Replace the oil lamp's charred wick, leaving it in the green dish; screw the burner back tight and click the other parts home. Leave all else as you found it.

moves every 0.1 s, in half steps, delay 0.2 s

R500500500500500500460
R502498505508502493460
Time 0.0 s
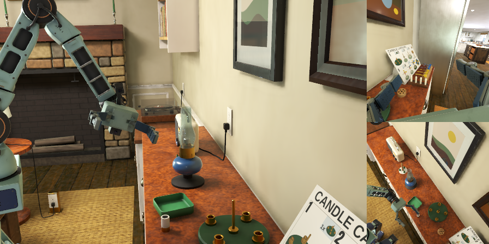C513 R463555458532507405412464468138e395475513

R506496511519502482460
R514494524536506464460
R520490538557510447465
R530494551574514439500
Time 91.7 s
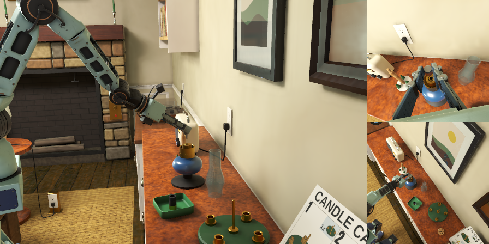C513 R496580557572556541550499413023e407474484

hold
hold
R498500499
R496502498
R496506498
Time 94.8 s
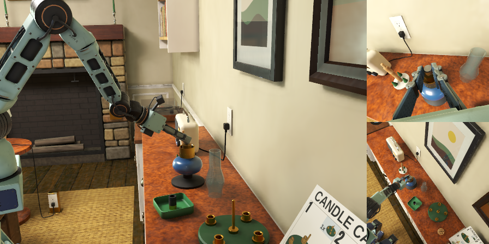C513 R495588557572556541550499413029e414479484

hold
hold
R498498499
R495488498
R491476491
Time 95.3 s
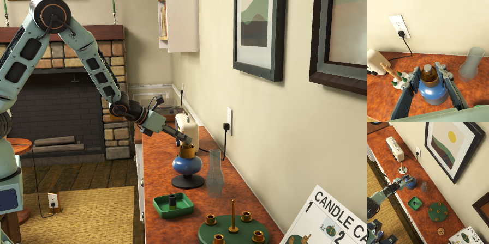C513 R495588557572556541550499413041e413479484

R489468480500502500500
R494468464501506503538
R507480442501510503500
R524494421500514500500
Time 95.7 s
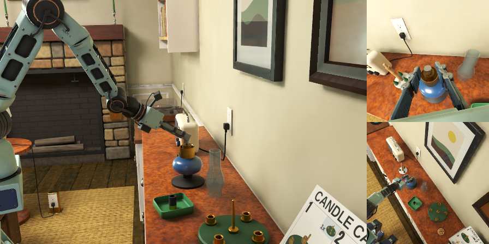C513 R493583553572556540549499413041e406474482

R536510411500518500500
R541522413500518500500
R544530426500516500500
R547534440498514499500
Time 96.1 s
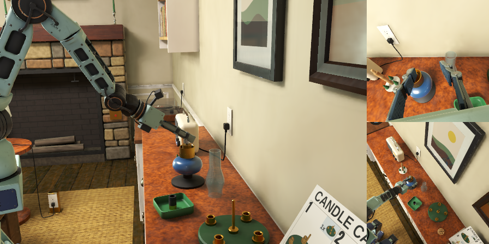C513 R499582536576557532539500408079e406474476

R537528466498510499500
R525518489
R512508499500502500500
hold
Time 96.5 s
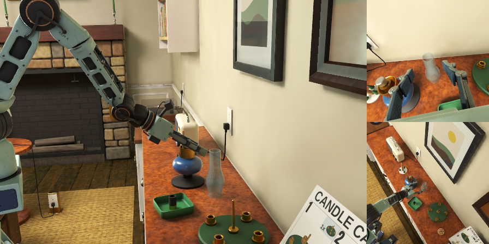C513 R508589526579556525531499405079e413479474

hold
R499502502
R507508503
R516514503
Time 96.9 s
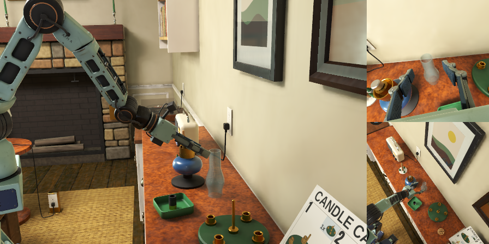C513 R509589526579556525530499405079e414479474

R530524507
R539530511
R537528510
R529522509
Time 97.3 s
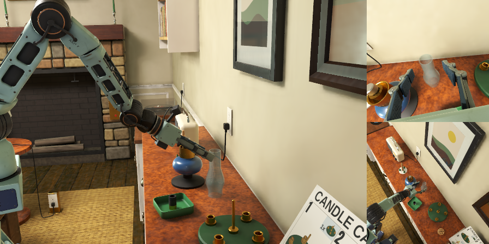C513 R515594528579557524530499405079e420484475

R522514505
R515510505
R507506503
hold
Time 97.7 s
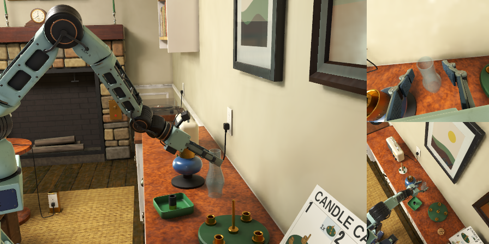C513 R520598529579557524530499405079e425489475

hold
R500498500500500500460
R500498500500500500460
R500500500500500500460
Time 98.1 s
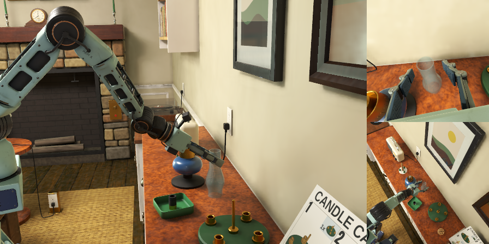C513 R521598529579557525530499405077e425489475

R500500500500500500460
hold
hold
hold
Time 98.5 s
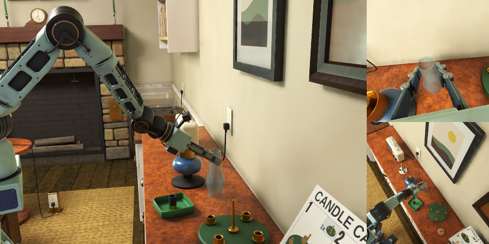C513 R521598529579557525530499405040e425489475

hold
R500498500
R500490500
R500476500
R500456500
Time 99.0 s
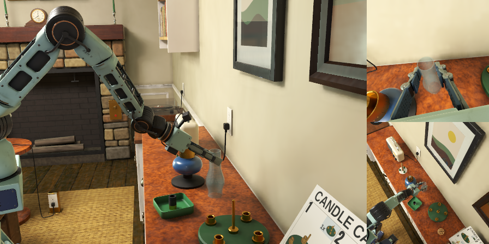C513 R521598529579557525530499405040e425489475

R498444499e461464513
R498452499
R500468500
R503486499
